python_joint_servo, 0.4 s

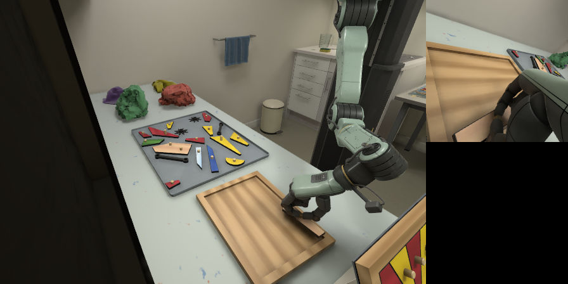R joints -44 34 70 -42 -105 85, 613 325 37, 5 -4 -100, 62 -79 6, 0, tips 22 42 128, 25 67 131, 8 54 76, -14 52 67. Torso joints 606. Base. Camera 1038 582 566, -41 -74 -53, -87 49 -2
arm.servo_j([-0.771, 0.602, 1.229, -0.735, -1.825, 1.486])
arm.gripper.move(0.000)
arm.move_thumb(0.022, 0.042, 0.128)
arm.move_index(0.025, 0.067, 0.131)
arm.move_middle(0.008, 0.054, 0.076)
arm.move_ring(-0.014, 0.052, 0.067)
torso.move(0.606)
base.move(0.000, 0.000, 0.000)

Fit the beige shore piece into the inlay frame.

arm.servo_j([-0.775, 0.604, 1.212, -0.746, -1.822, 1.501])
arm.move_thumb(0.023, 0.050, 0.125)
arm.move_index(0.027, 0.059, 0.126)
arm.move_middle(0.008, 0.053, 0.076)
